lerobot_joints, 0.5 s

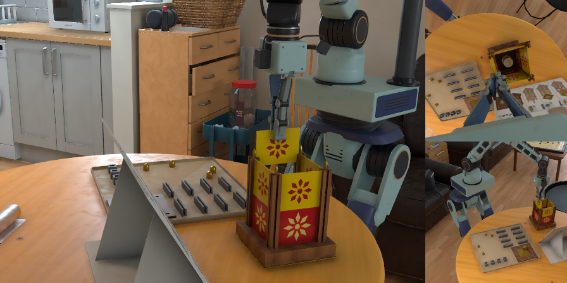R joints -11 34 18 90 -12 58 -125, 518 219 235, -1 0 -100, 38 93 0, 2. Torso joints 382. Base. Camera 1332 952 535, -63 -72 -29, -76 65 2
{"j1.pos": -11.0, "j2.pos": 34.4, "j3.pos": 18.3, "j4.pos": 90.2, "j5.pos": -11.6, "j6.pos": 57.8, "j7.pos": -125.1, "grip.pos": 1, "t1.pos": 382.1, "forward.pos": 0.0, "left.pos": 0.0, "turn_left.pos": 0.0}

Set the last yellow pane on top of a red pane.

{"j1.pos": -12.0, "j2.pos": 37.8, "j3.pos": 17.2, "j4.pos": 93.3, "j5.pos": -13.9, "j6.pos": 50.8, "j7.pos": -123.2, "grip.pos": 0, "t1.pos": 382.1, "forward.pos": -0.1, "left.pos": -0.1, "turn_left.pos": 0.0}
